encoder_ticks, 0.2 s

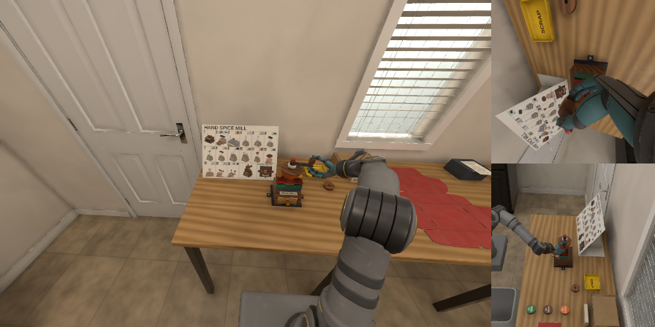R joints 11 26 -23 90 70 70 77, 585 -85 229, 72 69 3, 0 4 -100, 48, tips 13 11 105, 20 72 106, 5 70 105. Torso joints 538. Base. Camera 25 164 662, 78 5 -63, 6 -100 0
2172,2338,1786,3069,2840,2845,2930,48,13,11,105,20,72,106,5,70,105,538,0,0,2048

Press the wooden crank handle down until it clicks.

2172,2338,1786,3069,2840,2845,2929,52,13,7,105,20,71,106,5,72,105,538,0,0,2048
